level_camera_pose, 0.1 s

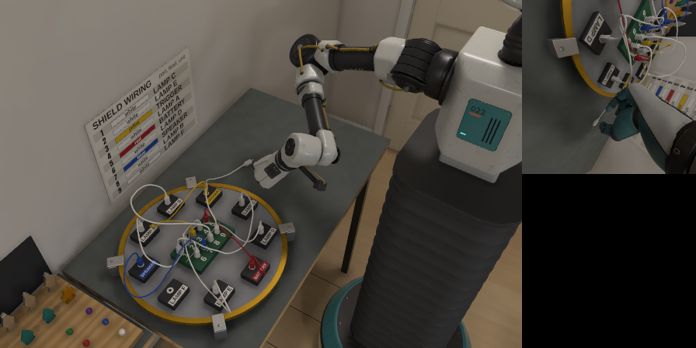R 31 1006 959, 2 66 75, -79 47 -39, 13, tips 15 27 124, 15 66 126, 6 44 75, -10 40 66, -22 39 59. Base. Camera 1142, 0 72 69, 100 0 0
R508751490502566575421547461013t500500500i500500500m500500500r500500500l500500500 B500500500

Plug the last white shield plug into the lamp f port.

R509760503511563577413543477013l500500499
